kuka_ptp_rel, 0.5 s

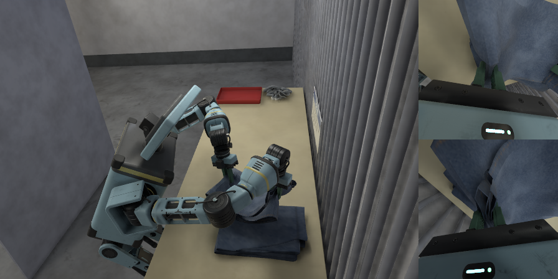R joints 130 23 -85 65 96 -103 -9, 619 -172 216, -3 2 -100, -79 61 3, 18. L joints 140 16 -91 106 102 -76 -38, 438 -42 216, 14 -23 -96, 76 -59 25, 14. Torso joints 365. Base. Camera 396 -1110 1127, -2 84 -54, 99 -4 -10

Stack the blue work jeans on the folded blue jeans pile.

R: PTP_REL {A1 1.19, A2 -1.22, A3 -2.42, A4 -5.26, A5 -0.55, A6 0.86, A7 -17.20}
R: GRIP(10.5)
L: PTP_REL {A1 1.96, A2 -9.46, A3 -1.33, A4 -5.80, A5 -1.54, A6 2.61, A7 16.36}
L: GRIP(8.0)
SET_torso({t1 -1.1})
